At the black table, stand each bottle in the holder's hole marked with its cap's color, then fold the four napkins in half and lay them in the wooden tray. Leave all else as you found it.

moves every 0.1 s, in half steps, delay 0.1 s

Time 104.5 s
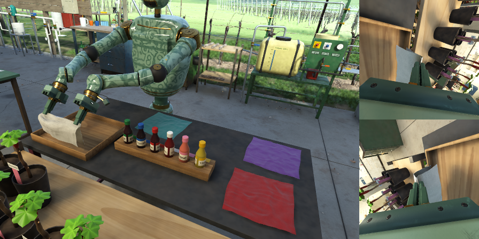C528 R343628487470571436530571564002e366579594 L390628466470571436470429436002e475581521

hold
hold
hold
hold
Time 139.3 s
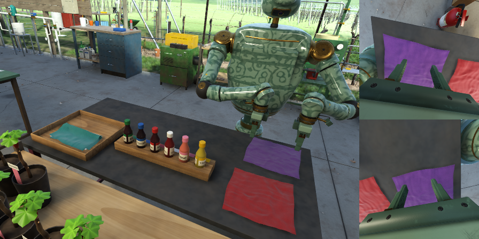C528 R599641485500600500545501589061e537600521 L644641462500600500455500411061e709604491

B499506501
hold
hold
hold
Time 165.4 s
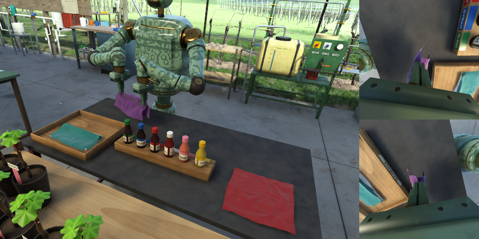C528 R418626560500600500562500579002e367589609 L456629530500600500439500421002e525595520

R478494501496498502500 L481494502496498502500
R454490502495496504500 L459488506495496503500
R431486499492494506500 L437484508492494506500
R417484493490492507500e473500546 L425482505490492507500e433484494
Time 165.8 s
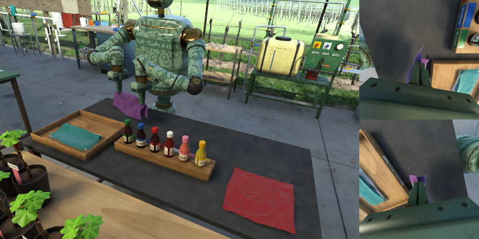C528 R413625560499600498560503580002e365588611 L452628530499600498440498420002e521594519

R413484488488492508500e477506546 L420482498488492508500e430482498
R409486481487492510500e483506543 L417484493487492510500
R410488474487492510500e491510533 L421486487485490511500
R413488466485490511500 L423488477485490511500
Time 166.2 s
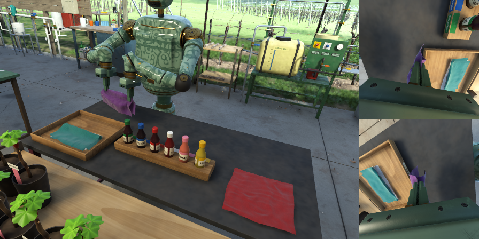C528 R394622557494599489555513583002e360589621 L435624530494599490445488417002e505592520

R422492453484490512500 L429492467483490510500
R428496441482490513500 L437496455479490512500
R438500434476490514500 L445498444476492516500
R447504430472492515500 L451502439475494516500e483512519
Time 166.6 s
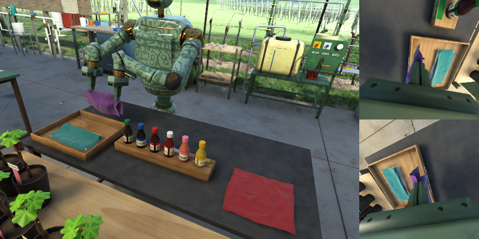C528 R374620545487596475546528584002e362594624 L417623521487596475454472416002e492592525

R452506426472494515500 L452504432472494515500e484512518
R454508422472494515500 L455508428469494515500
R458512420471494514500 L461512426471494514500
R462516420471496514500 L465516426474498515500
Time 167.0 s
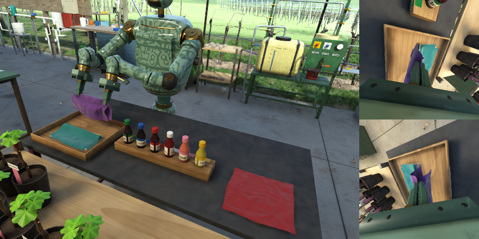C528 R365621531480589459538546580002e365597622 L408624508481589458461454420002e489593527

R471524430475498512500 L470524432476500514500
R477528442478500510500 L475528439478500510500
R484526457484500508500 L481526456484500508500
R490520469487500506500 L488520470489502505500
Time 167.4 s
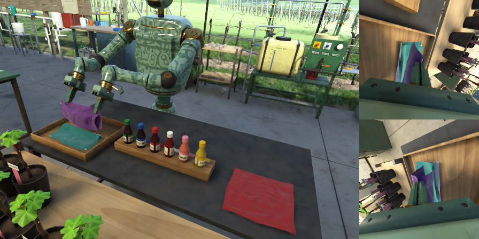C528 R357627516474578444532562571002e369598618 L401629494474578443467437429002e487591527

R497510484 L495510485
R502502495 L501502493
L502500499
hold
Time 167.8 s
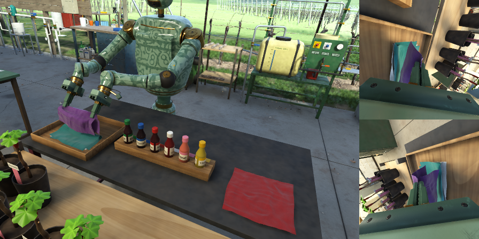C528 R355630512472574440531567568002e370599617 L399632489472575440468434432002e487590527

hold
hold
L503500501
R502498499
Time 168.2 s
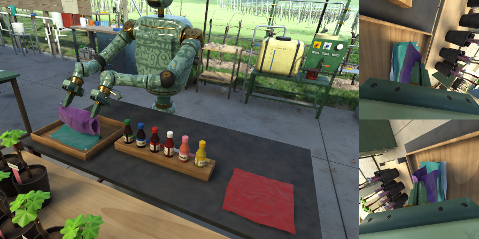C528 R355630512472574439531567568002e370599617 L399632489472575440468433432002e487590527

L502500499498500501500
hold
L501500502
hold
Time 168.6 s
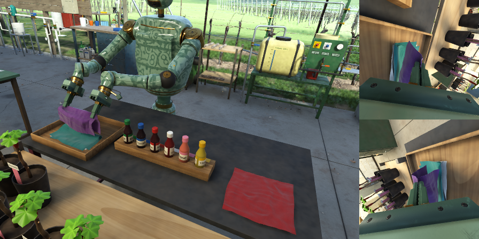C528 R356630511472574439531567568002e370599617 L399632489472574439469433433002e487591527

hold
hold
hold
hold
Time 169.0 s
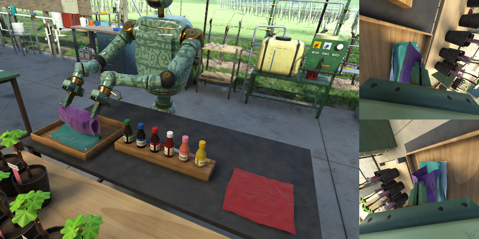C528 R356630511472574439531567568002e370599617 L399632489472574439468433433002e487591527

hold
hold
hold
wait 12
R501508506 L500508504
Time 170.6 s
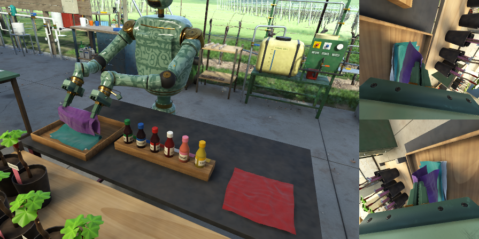C528 R356630511472574439531567568002e370599617 L399632489472574439468433433002e487591527

R501516511 L501518511
R501526517 L502526519
R506532522 L504530522
R510530526 L508528527503500501500
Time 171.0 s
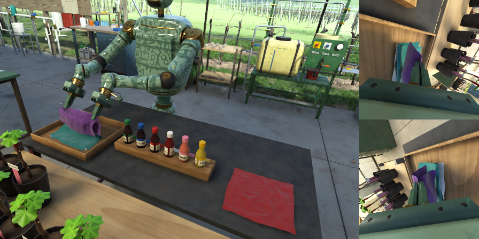C528 R356634514472574439531567568002e370601620 L399637492472574439468433433002e487593529

R512526530502500499500 L512526530
R514522533 L515522531502500499500
R515520533504500498500 L516522534504500498500
R515522533507500497500 L518522534507500497500
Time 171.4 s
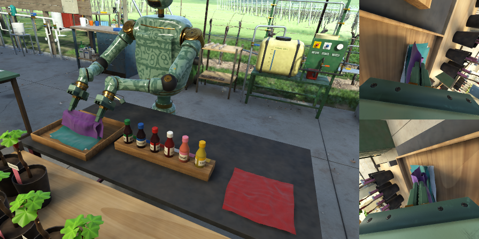C528 R359640521472575440531566569002e370604627 L402643498472575440468434432002e490598531

R515522531509500496500 L517524532509500496500
R515526531511500495500 L515526531511500495500
R514526529513500494500 L514528529513498494500e503506505
R514526529513500494500 L514526529513498494500
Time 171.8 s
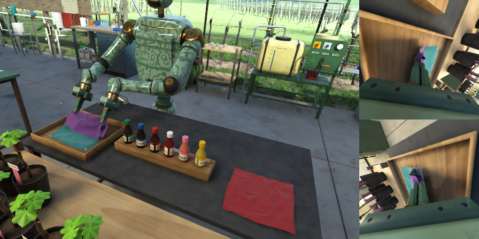C528 R361645527475580445533561572002e370605629 L405648505474580445467440428002e492600533

R513526527513500494500 L513526527513500494500
R511526524514500493500 L512528525514500493500
R510526522514500493500 L513526523514500493500
R509524520513500494500 L510524522513500494500
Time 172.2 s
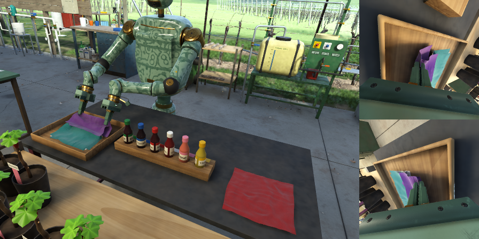C528 R364651532479586453536551578002e371606631 L408654511479586454464449422002e492602534

R509522520511500495500 L510522522509500496500
R508518516507500497500 L509518518507500497500
R506512513505500497500 L506512513505500497500
R503506507 L503506505
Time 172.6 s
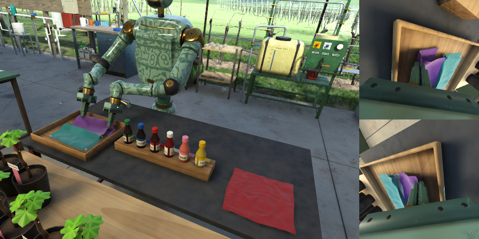C528 R366656536482590460538544582002e371606631 L410659515482590460463456418002e492603536

hold
hold
hold
L501496502500500500518
L501494502
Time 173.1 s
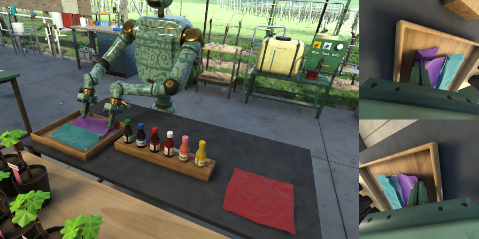C528 R366657537483591462538542582002e371606631 L410660516482591461462458418002e492603536

hold
hold
hold
hold
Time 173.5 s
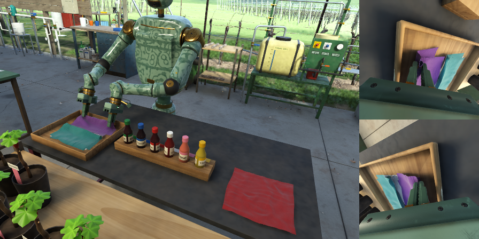C528 R366657537483591462538542582002e371606631 L410659516482591461462458418020e492603536

hold
hold
L504476509500500500504
L510454517
L520444515
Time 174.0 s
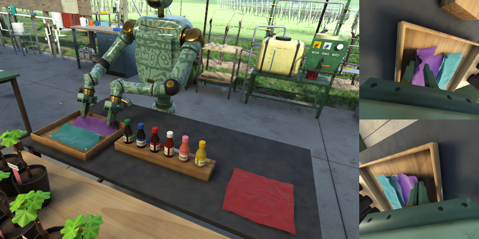C528 R366657537483591462538542582002e371606631 L411656517482591461462457418024e493603536

L529444506
L531456485
L528472469e524486475
L515486475e514488482
